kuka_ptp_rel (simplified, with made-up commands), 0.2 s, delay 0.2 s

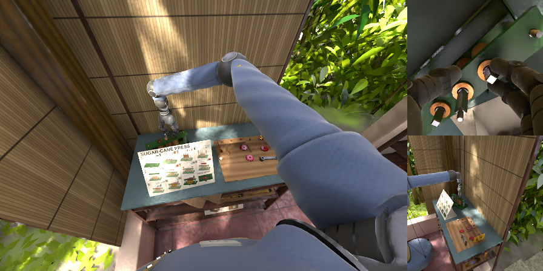R joints 93 5 -115 69 -70 11 -85, 876 62 168, -1 -3 -100, -49 -87 3, 36, tips 0 -30 176, 15 29 179, -15 29 179. Torso joints 876. Base. Head -13 46. Camera 134 -21 873, 68 -15 -72, -22 -98 0

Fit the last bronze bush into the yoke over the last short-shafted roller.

PTP_REL {A1 1.22, A2 1.68, A3 1.14, A4 2.00, A5 -1.62, A6 0.23, A7 2.98}
GRIP(40.9)
SET_thumb({thumb_x 0.0, thumb_y -3.2, thumb_z -0.1})
SET_index({index_x 0.0, index_y 1.1, index_z -1.9})
SET_middle({middle_x 0.0, middle_y -0.7, middle_z -2.3})
